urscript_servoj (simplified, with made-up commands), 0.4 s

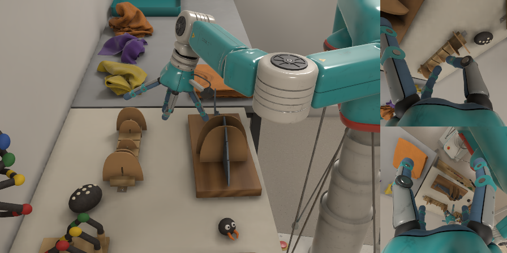R joints 122 47 -55 109 135 -104 11, 248 -80 440, 0 0 -100, 0 100 0, 126, tips 0 -73 123, 72 0 123, 0 72 123, -72 0 123. L joints 77 61 -66 101 75 -85 -20, 538 267 174, 31 7 -95, -22 98 0, 16, tips 0 15 123, 96 0 109, 0 -15 123, -96 0 108. Torso joints 427. Camera 333 1101 682, 15 -83 -54, -98 -18 1
right: servoj([2.1305, 0.8188, -0.9651, 1.9019, 2.3526, -1.8194, 0.1980])
right: rq_move(0)
right: set_thumb([0.000, -0.073, 0.123])
right: set_index([0.072, 0.000, 0.123])
right: set_middle([0.000, 0.072, 0.123])
right: set_ring([-0.072, 0.000, 0.123])
left: servoj([1.3525, 1.0589, -1.1565, 1.7682, 1.3084, -1.4754, -0.3530])
left: rq_move(222)
left: set_thumb([0.000, 0.015, 0.123])
left: set_index([0.096, 0.000, 0.109])
left: set_middle([0.000, -0.015, 0.123])
left: set_ring([-0.096, 0.000, 0.108])
set_torso([0.427])

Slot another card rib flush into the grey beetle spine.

left: servoj([1.3003, 0.9745, -1.1716, 1.3841, 1.2943, -1.3402, -0.6693])
left: set_thumb([0.000, 0.015, 0.124])
left: set_ring([-0.097, 0.000, 0.108])
